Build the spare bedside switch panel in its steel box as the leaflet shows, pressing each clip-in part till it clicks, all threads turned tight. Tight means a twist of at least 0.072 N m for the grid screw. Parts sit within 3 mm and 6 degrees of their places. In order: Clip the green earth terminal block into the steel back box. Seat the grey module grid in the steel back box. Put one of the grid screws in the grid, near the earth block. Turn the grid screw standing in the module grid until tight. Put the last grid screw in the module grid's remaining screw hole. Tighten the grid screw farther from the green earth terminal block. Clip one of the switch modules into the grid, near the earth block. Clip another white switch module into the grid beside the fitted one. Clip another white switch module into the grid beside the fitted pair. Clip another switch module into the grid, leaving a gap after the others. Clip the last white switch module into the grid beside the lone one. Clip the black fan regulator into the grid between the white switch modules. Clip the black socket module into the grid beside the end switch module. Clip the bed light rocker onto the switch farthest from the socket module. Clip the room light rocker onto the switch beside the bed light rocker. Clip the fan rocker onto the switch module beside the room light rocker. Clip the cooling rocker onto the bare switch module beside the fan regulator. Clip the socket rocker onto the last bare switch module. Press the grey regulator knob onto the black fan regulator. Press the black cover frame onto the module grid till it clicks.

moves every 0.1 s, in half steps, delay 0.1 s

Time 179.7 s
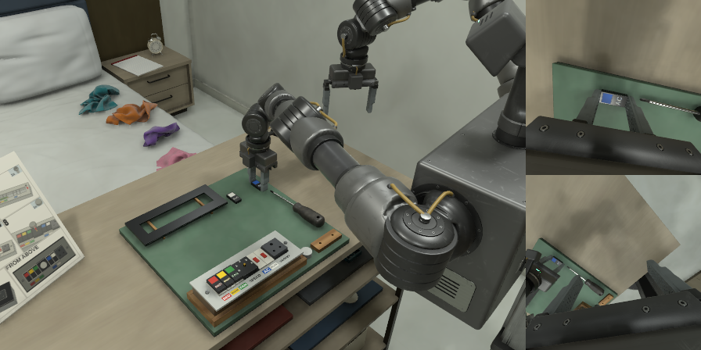C536 R556653534500600500599500512110e617562534 L495707523500600500566500425043e518623464

L499444440
L500446413
L498452391
L500462376
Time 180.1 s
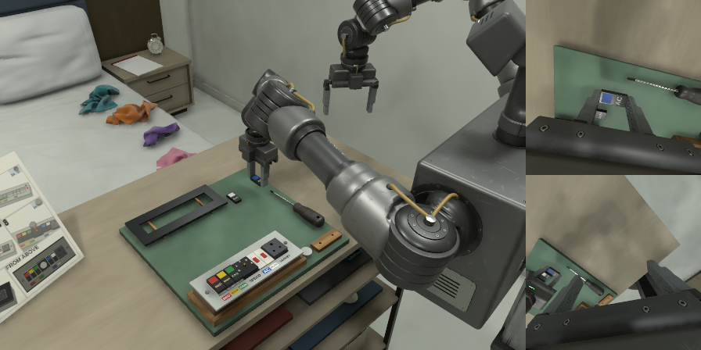C536 R556653534500600500599500512110e617562534 L495697513499600500567501425043e502609453

L501470363
L502478359
L499484357e428466385
L499490357e441468387
